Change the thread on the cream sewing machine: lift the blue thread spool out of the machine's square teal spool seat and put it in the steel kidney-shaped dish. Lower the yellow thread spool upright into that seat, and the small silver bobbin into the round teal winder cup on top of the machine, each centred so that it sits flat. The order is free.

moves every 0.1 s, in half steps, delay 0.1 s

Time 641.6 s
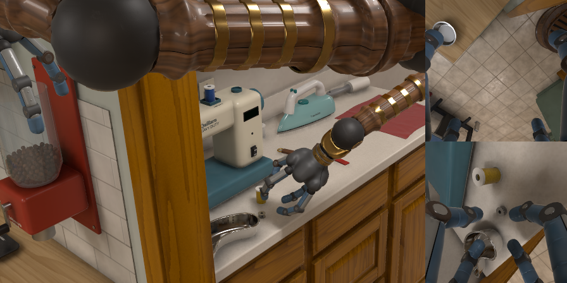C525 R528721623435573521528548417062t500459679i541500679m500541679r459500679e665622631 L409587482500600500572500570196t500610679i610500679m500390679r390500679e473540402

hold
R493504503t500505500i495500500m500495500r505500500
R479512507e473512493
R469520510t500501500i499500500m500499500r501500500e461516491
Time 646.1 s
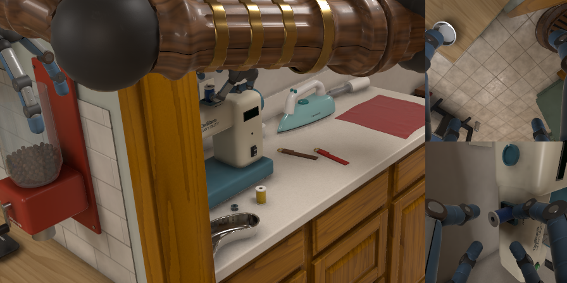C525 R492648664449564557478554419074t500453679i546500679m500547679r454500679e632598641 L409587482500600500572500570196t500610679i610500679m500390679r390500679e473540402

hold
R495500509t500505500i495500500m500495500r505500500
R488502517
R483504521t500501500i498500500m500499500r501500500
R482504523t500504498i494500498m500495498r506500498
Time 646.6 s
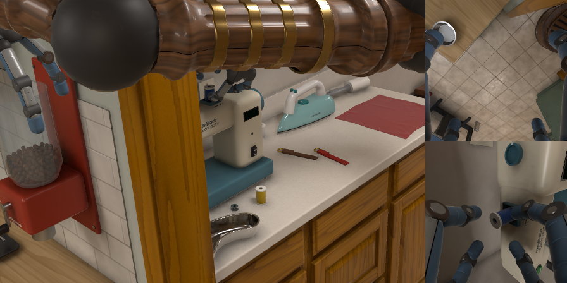C525 R490649667449564557478554419066t500457679i543500679m500543679r457500679e630597640 L409587482500600500572500570196t500610679i610500679m500390679r390500679e473540402

R482504523t500501500i499500500m500499500r501500500
R486502522t500502500i498500500m500498500r502500500
R489500518t500499500
R492500512t500503499i494500498m500495499r506500498
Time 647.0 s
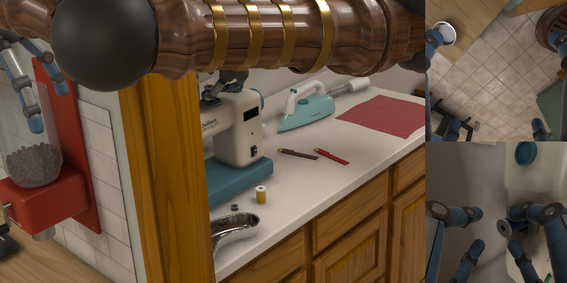C525 R485650672449564557478554419063t500459679i540500679m500541678r459500678e626597639 L409587482500600500572500570196t500610679i610500679m500390679r390500679e473540402

R499500507t500499500i500499500m500501500r499500500
Rt500502500i497500499m500497499r503500499
Rt500503499i497500499m500497499r503500499
Rt500503499i496500499m500496499r504500499
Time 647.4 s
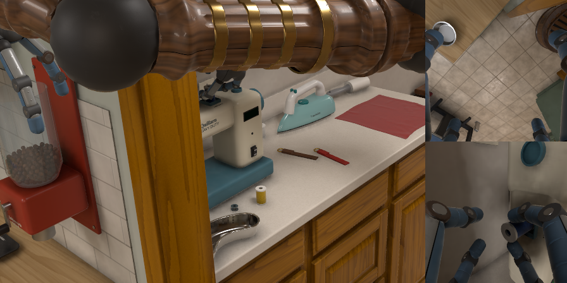C525 R484650674449564557478554419059t500460678i537500678m500539678r462500678e625597639 L409587482500600500572500570196t500610679i610500679m500390679r390500679e473540402

Rt500500501i503500501m500501501r498500501
Rt500499501i501500501m500501501r499500501
R504498498t500502500i497500500m500497500r503500500
Rt500499501i502500501m500501501r498500501
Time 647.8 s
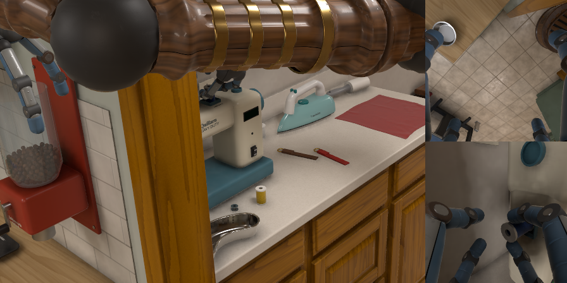C525 R484650674449564557478554419057t500461678i537500678m500538678r463500678e625597639 L409587482500600500572500570196t500610679i610500679m500390679r390500679e473540402

hold
hold
hold
Rt500504500i497500500m500497500r502500500
Rt500506500i495500500m500495500r504500500
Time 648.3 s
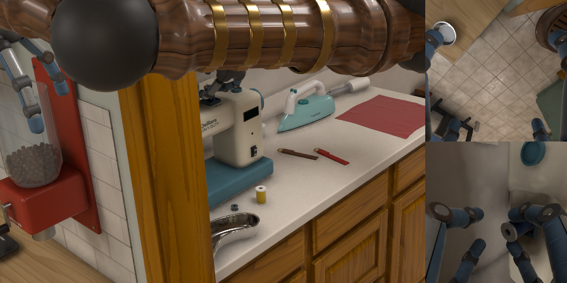C525 R484650673449564557478554419058t500461679i539500679m500539679r461500679e625597639 L409587482500600500572500570196t500610679i610500679m500390679r390500679e473540402

Rt500506500i495500500m500495500r505500500
R504496500t500501500i499500500m500499500r501500500
Rt500503498i496500498m500496498r504500498
Rt500501500i497500500m501498500r502500500
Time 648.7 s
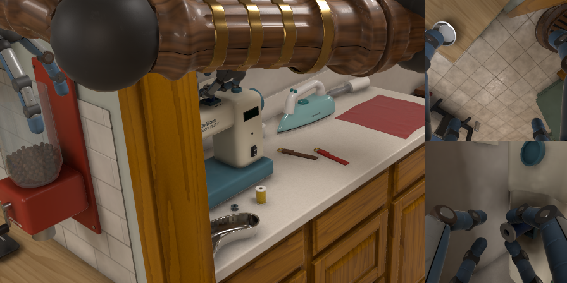C525 R484650673449564557478554419049t500466679i535500679m500535679r465500679e625596639 L409587482500600500572500570196t500610679i610500679m500390679r390500679e473540402

R504498498m501498500
Rm501498500
R504496498
R504486500i498501499
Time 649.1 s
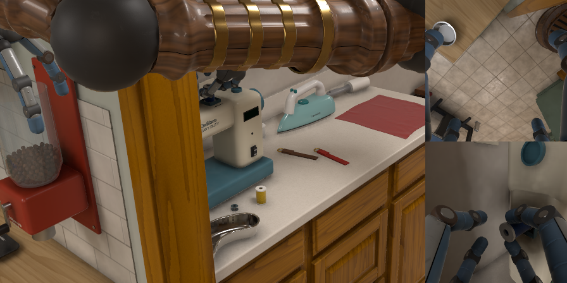C525 R484650673449564557478554419047t500468679i534499680m499534679r467500679e625596639 L409587482500600500572500570196t500610679i610500679m500390679r390500679e473540402

R504476498i497502499m501497500
R505478491
R509484481e492488501
R511490462
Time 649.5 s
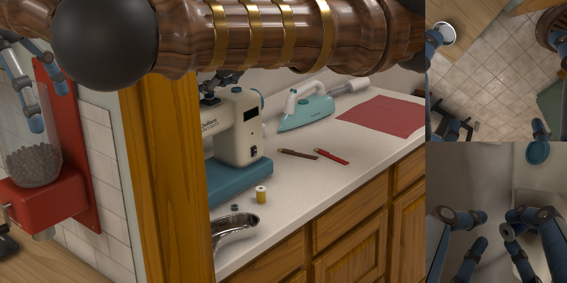C525 R484646672449564557478554419046t500468679i533499679m499533680r467500679e626594640 L409587482500600500572500570196t500610679i610500679m500390679r390500679e473540402

R513494441
R517498422i497502498m502497498
R520496409
R521498401i497503498
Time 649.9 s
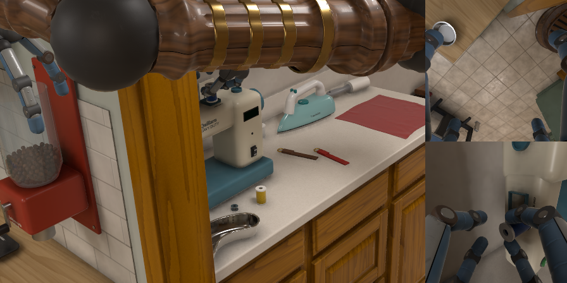C525 R487645657448564557478554419046t500468679i533499679m499533679r467500679e626597639 L409587482500600500572500570196t500610679i610500679m500390679r390500679e473540402

R520502399i497503499
R516514400m503497499e471516485
R514528404
R508546411501502497500
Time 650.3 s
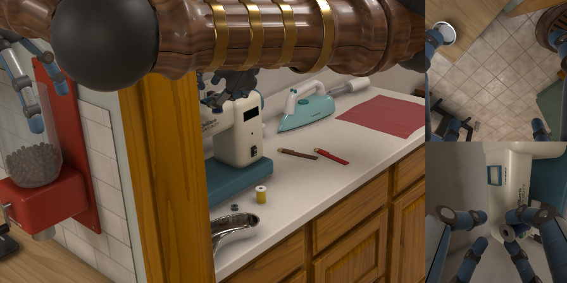C525 R490647635448564557477554419046t500468679i533500679m500533679r467500679e623602636 L409587482500600500572500570196t500610679i610500679m500390679r390500679e473540402

R503562420499504498500
R497574431500504500500
R495582441500504500500i496503499
R495586445
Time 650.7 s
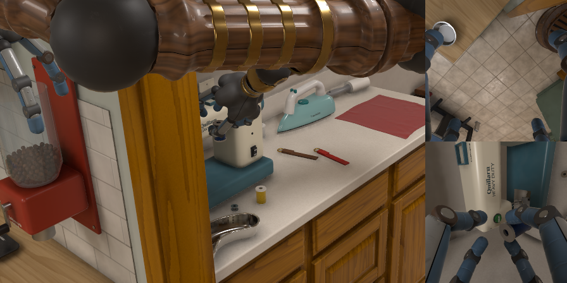C525 R490662618450564558476554420046t500468679i534500679m500533679r467500679e615612628 L409587482500600500572500570196t500610679i610500679m500390679r390500679e473540402

R495586445500504500500
R496586447e466538454
R496588453500502500500i496503498
R497590464500502500500m503497498
